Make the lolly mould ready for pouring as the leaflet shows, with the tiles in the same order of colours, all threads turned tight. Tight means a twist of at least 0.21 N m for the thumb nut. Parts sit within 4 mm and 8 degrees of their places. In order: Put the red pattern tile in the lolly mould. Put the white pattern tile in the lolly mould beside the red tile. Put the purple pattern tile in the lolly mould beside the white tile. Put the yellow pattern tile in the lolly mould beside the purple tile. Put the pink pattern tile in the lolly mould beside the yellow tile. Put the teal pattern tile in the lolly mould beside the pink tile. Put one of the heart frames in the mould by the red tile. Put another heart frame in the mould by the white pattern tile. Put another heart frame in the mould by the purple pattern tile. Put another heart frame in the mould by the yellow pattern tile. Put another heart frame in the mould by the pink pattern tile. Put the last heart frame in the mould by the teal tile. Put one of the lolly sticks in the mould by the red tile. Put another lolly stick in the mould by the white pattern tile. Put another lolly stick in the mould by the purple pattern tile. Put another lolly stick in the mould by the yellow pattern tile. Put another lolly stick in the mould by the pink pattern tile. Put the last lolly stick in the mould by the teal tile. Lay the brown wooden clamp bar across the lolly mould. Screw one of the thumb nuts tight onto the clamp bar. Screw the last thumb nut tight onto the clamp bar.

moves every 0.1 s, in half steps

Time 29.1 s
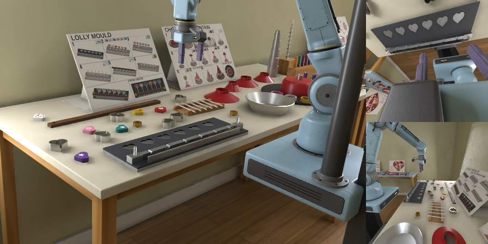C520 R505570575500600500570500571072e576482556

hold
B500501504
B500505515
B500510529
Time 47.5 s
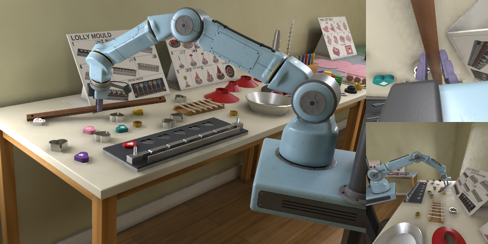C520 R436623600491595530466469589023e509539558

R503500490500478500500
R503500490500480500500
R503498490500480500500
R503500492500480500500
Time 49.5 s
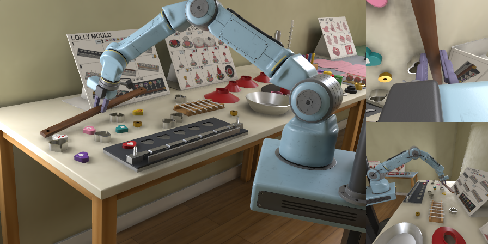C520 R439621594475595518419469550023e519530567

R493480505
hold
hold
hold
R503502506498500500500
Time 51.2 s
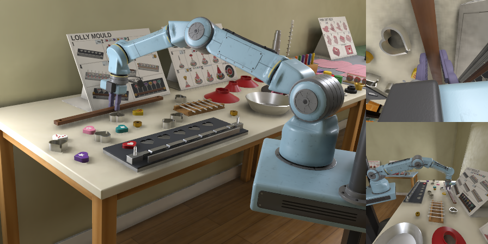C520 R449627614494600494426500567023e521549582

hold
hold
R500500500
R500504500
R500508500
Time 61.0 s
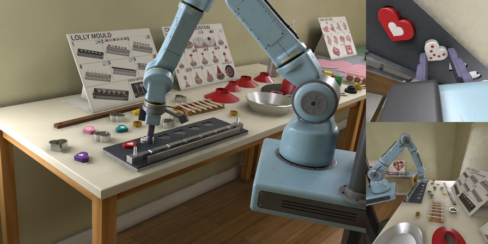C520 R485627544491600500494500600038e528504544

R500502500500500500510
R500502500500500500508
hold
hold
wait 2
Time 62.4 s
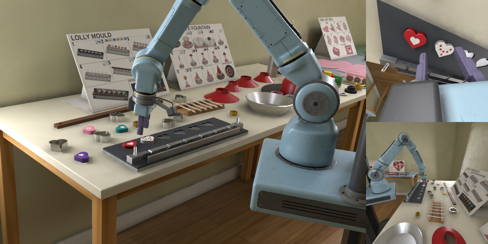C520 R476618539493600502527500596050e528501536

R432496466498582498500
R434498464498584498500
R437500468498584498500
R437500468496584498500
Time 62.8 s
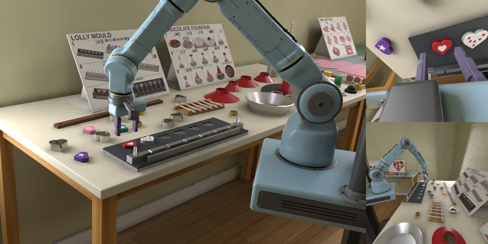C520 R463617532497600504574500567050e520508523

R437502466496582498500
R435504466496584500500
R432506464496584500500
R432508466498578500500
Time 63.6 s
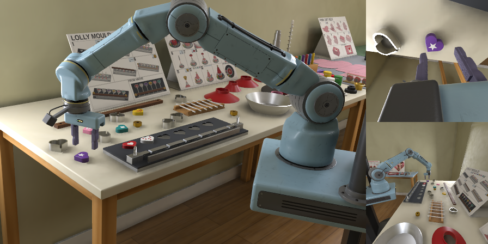C520 R436621517501600500593499463050e506529506

R494510497
R500504500500500500500
hold
hold
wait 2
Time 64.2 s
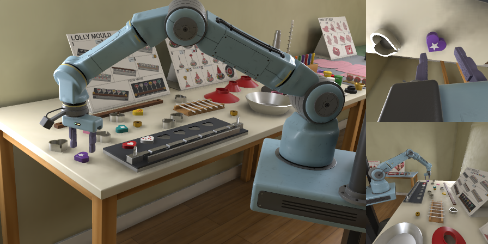C520 R435623517500600500592500461050e505530506

hold
R500500502
hold
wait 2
R498516500
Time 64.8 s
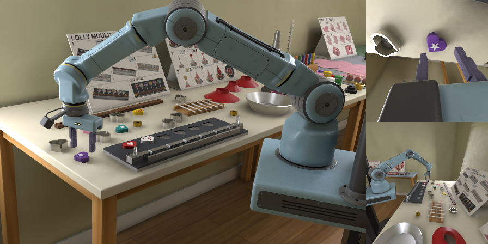C520 R435623517500600500592500461050e505530506

R498528502
R498530502
R500522500
R502514496
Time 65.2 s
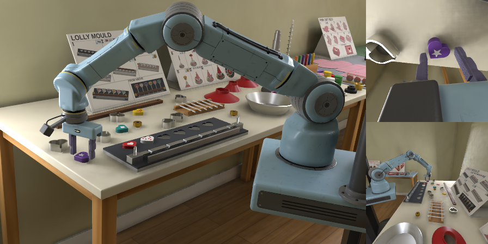C520 R435629517500600500592500461050e503534506

R504508496
hold
hold
hold
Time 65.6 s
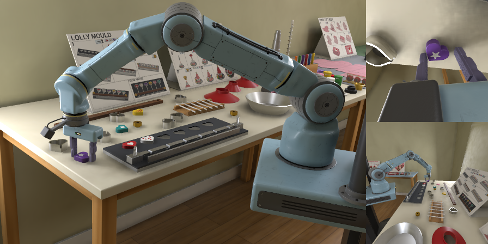C520 R435630517500600500592500461050e503534506

R500500500500500500483
hold
hold
hold
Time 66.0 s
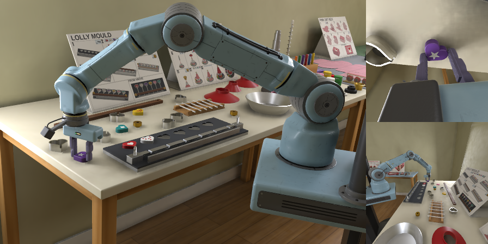C520 R435630517500600500592500461038e503534506

hold
R500500500500500500492
hold
hold
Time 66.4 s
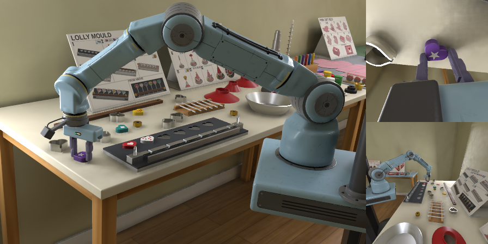C520 R435630517500600500592500461038e503534506

R500482500
R506464503500496500500
R526454515500476500500
R551456532500456500500
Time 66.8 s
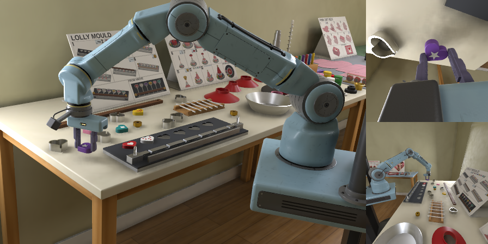C520 R438623518500600500595500469038e506528507

R571466545500438500500e542424553
R583482552500424500500e545430566
R588492555500416500500
R585496550500414498500
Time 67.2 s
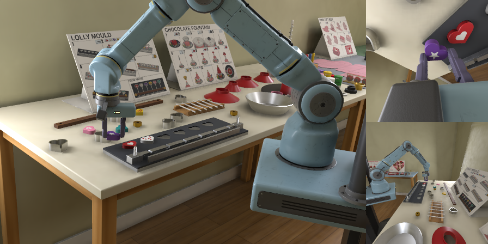C520 R457618530499600500595501531038e516513520

R584498552500412498500
R581500552500412498500
R581500550500412500500
R583500550500414500500
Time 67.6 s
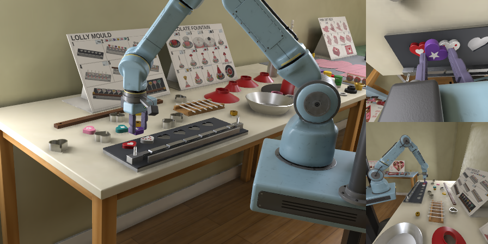C520 R475618542500600500554500584038e525504534

R586502552500418500500
R586506552500422498500
R579514550500434498500
R564518540500452500500
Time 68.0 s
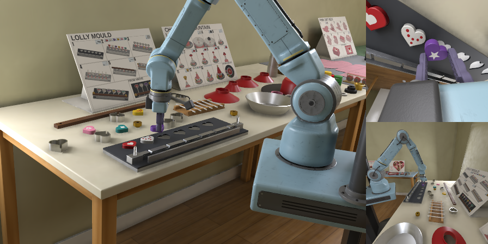C520 R493620553500600500504500600038e535500547

R541520525500474500500
R523520513500490500500
R507514505
R502504502
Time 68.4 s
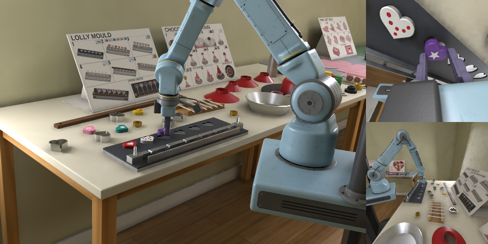C520 R497624556500600500495500600038e536501552

hold
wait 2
R500502500500498500500
R500506498502496500500
R500510498502496500500
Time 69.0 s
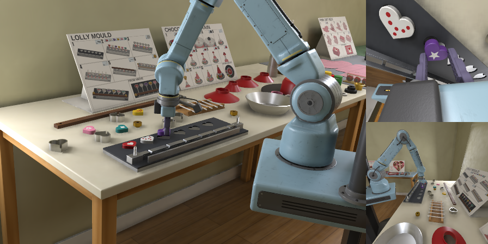C520 R497624556500600500494500600038e535501551

R502508500
R502506502
R500506500
R500508500
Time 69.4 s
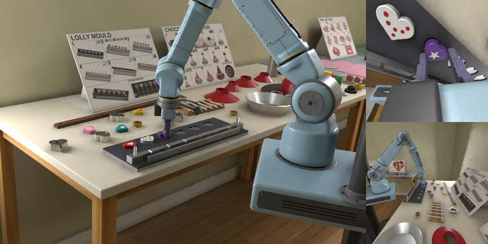C520 R497626556500600501493499600038e534502551

R500508500
R500506500
hold
hold
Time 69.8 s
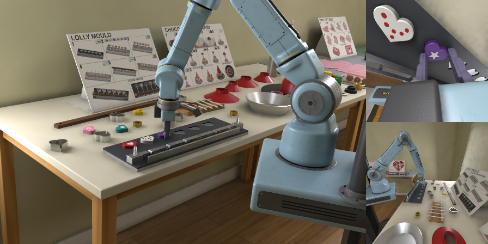C520 R497627556500600501493499600038e533503551

R500500500500500500510
R500500500500500500508
hold
hold
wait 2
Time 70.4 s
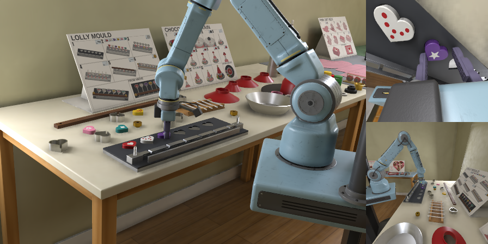C520 R497627556500600501493499600046e533502551

R500496498
R500490496
R500478496
R498468502500502500500
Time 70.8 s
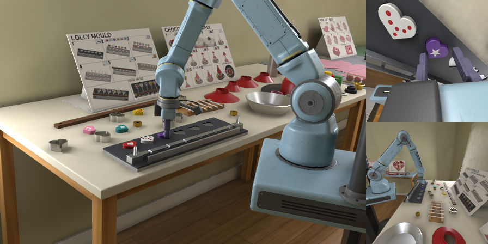C520 R497625555500600501493499600046e535501551

R485464526500516500500
R471468555500532500504
R459480576500548500500
R454490585500558500500
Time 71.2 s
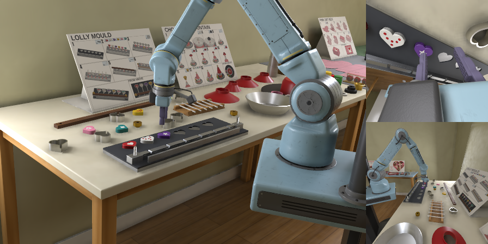C520 R492618566500600501516499599050e537500554

R451496591500566500500
R456498587500568500500
R456500583500568500500
R454500585500570502500
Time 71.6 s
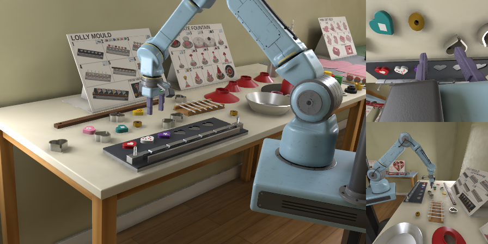C520 R481617585501600500562499578050e532508559

R454500587500570502500e472546529
R454502587500568500500e470554531
R454506587500564500500
R453508589502562500500
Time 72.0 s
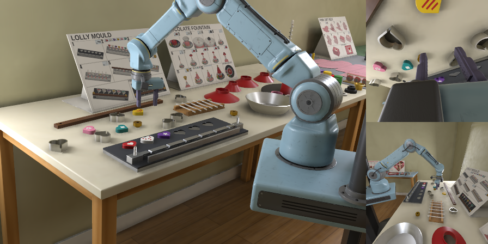C520 R471618604501600500593500537050e525519565

R458514580502550500500
R466520563500534500500
R479522540500518502500
R489520521500506502500
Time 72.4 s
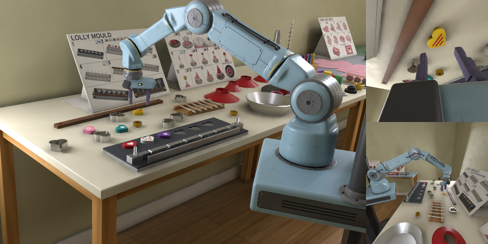C520 R464621617501600500599499510050e519534571

hold
hold
hold
hold
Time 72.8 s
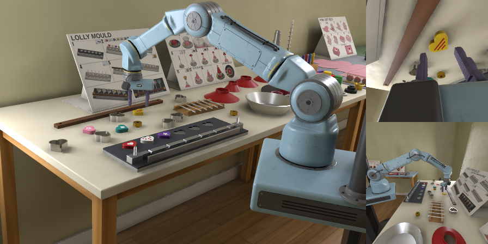C520 R463623618500600500600500509050e519535571

R500502500
hold
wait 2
R500514498
R502526498
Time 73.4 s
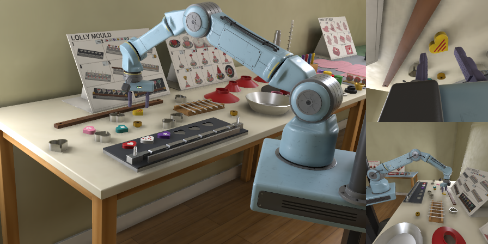C520 R463625618500600500600500509050e519536572

R502528498500502500500
R504522500
R504516500
R504508500
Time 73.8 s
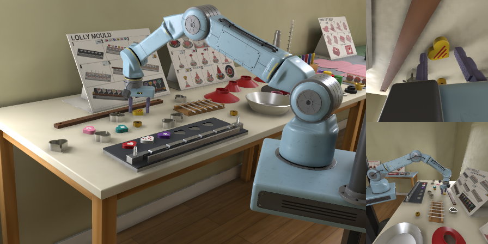C520 R464629618500600500600500508050e518538572

hold
hold
R500500500500500500483
hold
hold
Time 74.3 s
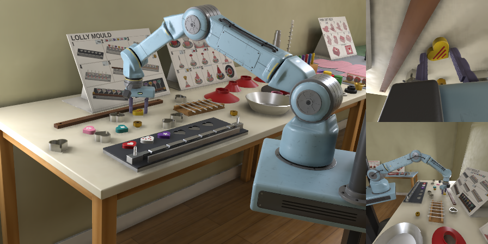C520 R464629618500600500600500508039e518538572

hold
hold
hold
R500500500500500500492
hold
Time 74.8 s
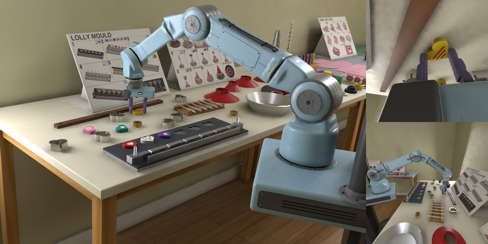C520 R464629618500600500600500508038e518538572

hold
hold
hold
R500482500
R502464496
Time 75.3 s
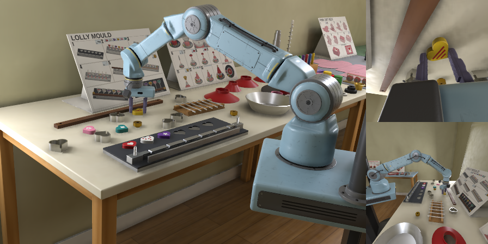C520 R464628618500600500600500508038e519537572

R516454480
R533456460500504498500
R549464439500506500500
R559480426500506500500
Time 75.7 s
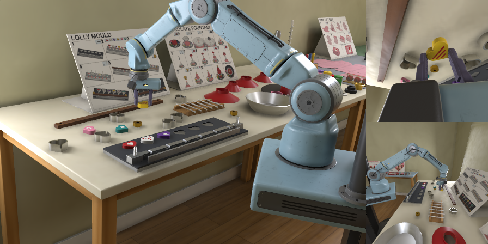C520 R471619610500600500600500506038e523523566

R564492419500508498500
R564496417500508498500
R564498419500508500500
R566500417500508500500
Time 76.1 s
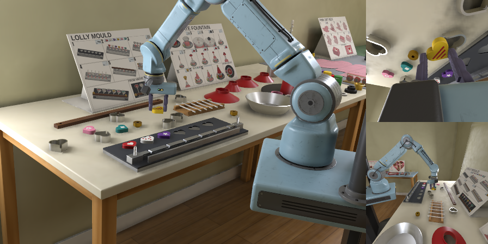C520 R485618592500600501600500500038e529508556

R564504419498508498500
R561508423498508498500
R552514434
R543518447500504500500
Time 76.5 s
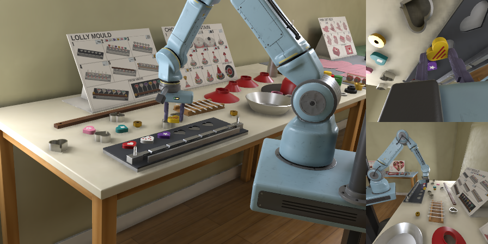C520 R498620576500600500600500495038e534500548

R528520467
R514518484
hold
hold
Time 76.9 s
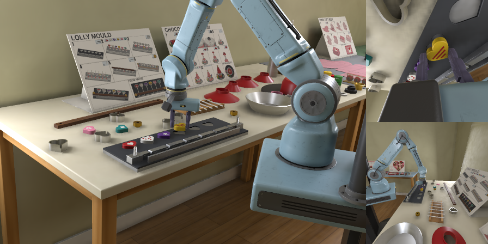C520 R502623571500600500600500493038e534500547

hold
hold
hold
R500504500
R500508498498500500500
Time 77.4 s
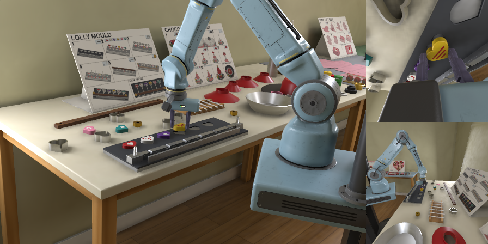C520 R502624571500600500600500494038e533500547

R498510498
R498510500
R500508500
R502508500
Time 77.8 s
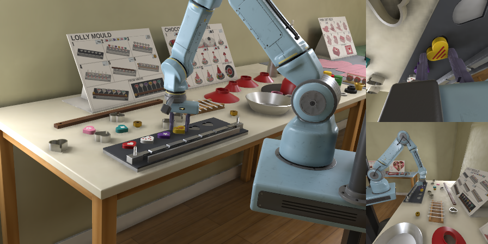C520 R502626571500600499600500494038e532502548

R502506500
R500506500
R500506500
hold
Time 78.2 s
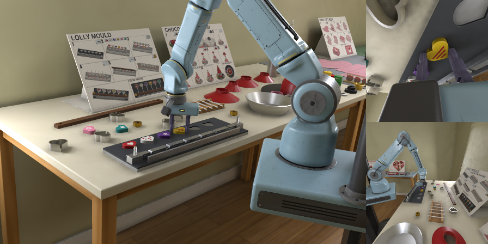C520 R502627571500600499600500494038e532503549

hold
R500502500500500500510
R500502500500500500508
hold
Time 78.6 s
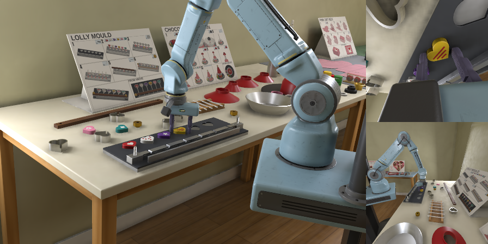C520 R502627571500600499600500494045e531503549

hold
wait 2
R496494502
R494488501
R496478500
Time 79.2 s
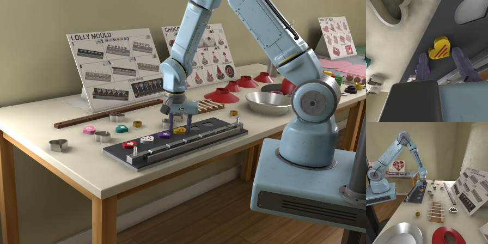C520 R502626571500600499600500494046e532502548

R494470499
R464466498498502500500
R428468498498504500504e487504486
R400480496498508500500
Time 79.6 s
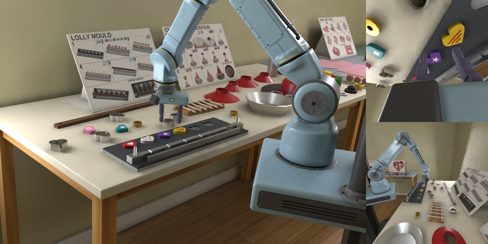C520 R491618571500600498600500491049e532501545

R386490497496510502500
R380496496496510502500
R380498496496510502500
R378500496496512502500
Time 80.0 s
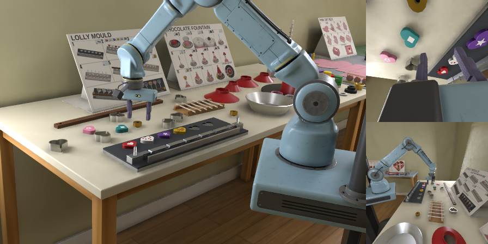C520 R464617569500600495599499483050e521511542

R379502498496512502500
R386506497496510502500
R396508496496508502500
R406512497498506502500
